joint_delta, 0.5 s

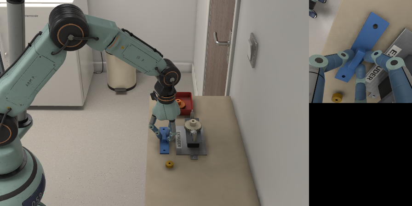R joints -30 26 96 -7 49 21, 432 256 24, 1 0 -100, 97 23 1, 18, tips 0 -20 147, 11 7 147, -15 9 147. Torso joints 202. Base. Camera 657 -823 890, -20 81 -55, 97 24 0

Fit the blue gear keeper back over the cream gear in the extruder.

R500500500500500500482t500514495i488491492m514492493 B500500500
